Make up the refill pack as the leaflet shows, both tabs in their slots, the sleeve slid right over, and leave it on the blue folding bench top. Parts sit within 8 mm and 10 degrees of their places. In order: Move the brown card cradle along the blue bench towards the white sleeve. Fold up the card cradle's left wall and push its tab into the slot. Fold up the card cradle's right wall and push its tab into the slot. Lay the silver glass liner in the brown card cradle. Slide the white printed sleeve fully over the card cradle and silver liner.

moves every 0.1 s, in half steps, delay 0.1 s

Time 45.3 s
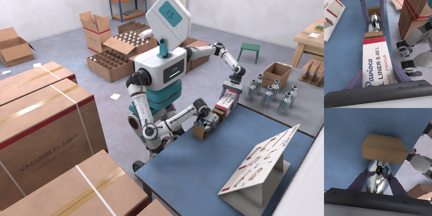C538 R570736507534587537426500567069e481709464 L605735547462579452421500561080e607672651

hold
R500502500500500500514
hold
hold
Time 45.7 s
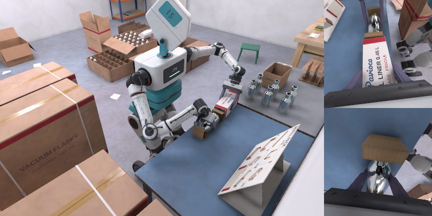C538 R571737506534587537426500567069e481709464 L604735547462579452421500561080e607672651

R500500500
R500500502
R507500509
R517502520
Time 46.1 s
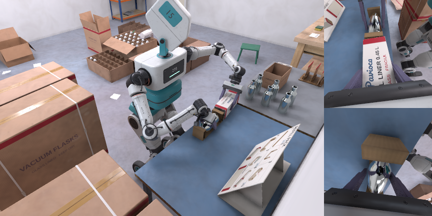C538 R571737507534587537426500567083e481709464 L604735547462579452421500561080e607672651

R528504529
R533508534
R528512531
R519516522
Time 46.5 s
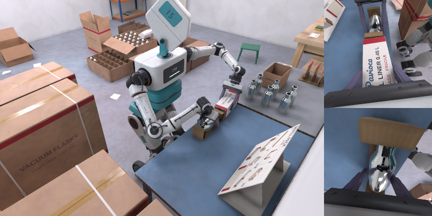C538 R576738512534587537426500567083e487709467 L604735547462579452421500561080e607672651

R508514511
R502512502
R500508500
hold
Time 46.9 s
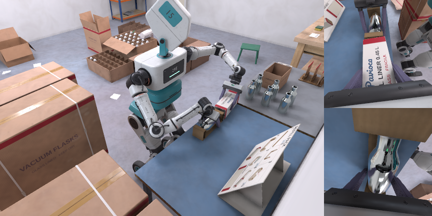C538 R578741515534587537426500567083e489710469 L604735547462579452421500561080e607672651

hold
R500502500
R500500500500500500460
R500500500500500500460
R500500500500500500460
hold
R500500500500500500490
